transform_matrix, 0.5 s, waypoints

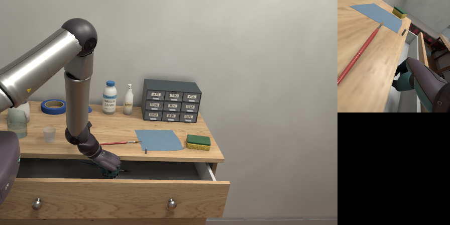R 404 344 744, 0 17 -99, 100 -1 0, 0, tips 15 39 125, 16 57 126, 6 44 65, -10 42 58, -21 41 52. Camera 358 -735 1513, 20 89 -41, 98 -16 13
matrix: 0.014 1.000 0.002 0.404 0.986 -0.014 0.167 0.344 0.167 0.000 -0.986 0.744; gripper: 0.000; thumb: 0.015 0.039 0.125; index: 0.016 0.057 0.126; middle: 0.006 0.044 0.065; ring: -0.010 0.042 0.058; little: -0.021 0.041 0.052

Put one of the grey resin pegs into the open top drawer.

matrix: 0.014 1.000 0.004 0.404 0.985 -0.015 0.171 0.352 0.171 0.001 -0.985 0.693; gripper: 0.001; thumb: 0.016 0.048 0.122; index: 0.017 0.049 0.123; ring: -0.010 0.041 0.058
